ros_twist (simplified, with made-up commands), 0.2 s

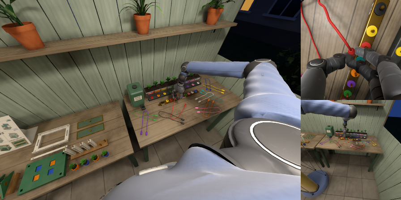R 697 -586 932, -1 6 -100, 97 24 1, 0, tips 0 -10 174, 15 17 179, -15 0 173. Base. Camera 128 -41 1735, 61 -26 -75, -40 -92 0

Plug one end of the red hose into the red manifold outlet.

twist: {linear: {x: 0.050, y: 0.018, z: 0.024}, angular: {x: 0.93, y: 0.67, z: -0.03}}
gripper: {position: 0.000}
thumb: {thumb_x: 0.000, thumb_y: 0.000, thumb_z: 0.000}
index: {index_x: 0.000, index_y: 0.000, index_z: 0.000}
middle: {middle_x: 0.000, middle_y: 0.000, middle_z: 0.000}
cmd_vel: {linear: {x: 0.000, y: 0.000}, angular: {z: 0.00}}
